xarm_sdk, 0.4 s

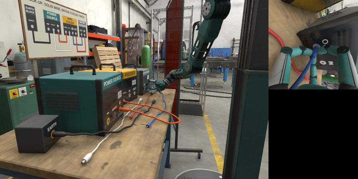R 495 -339 45, 93 -16 -33, 8 -78 62, 11, tips 0 -11 135, 17 10 136, -9 5 135. Base. Camera 233 1003 344, 26 -94 -22, -96 -27 -1
arm.set_servo_cartesian([494.6, -338.5, 44.7, 118.3, -45.7, 59.2])
arm.set_gripper_position(64)
arm.move_thumb(0.0, -11.2, 135.1)
arm.move_index(17.2, 9.9, 136.3)
arm.move_middle(-9.1, 5.3, 135.2)
base.move(0.0, 0.0, 0.0)

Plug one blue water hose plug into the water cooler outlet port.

arm.set_servo_cartesian([501.0, -340.2, 42.8, 115.8, -46.5, 64.1])
arm.set_gripper_position(0)
arm.move_thumb(0.0, 6.7, 120.1)
arm.move_index(-9.8, -6.1, 110.3)
arm.move_middle(13.9, -7.7, 110.2)
base.move(-0.1, 0.0, 0.0)
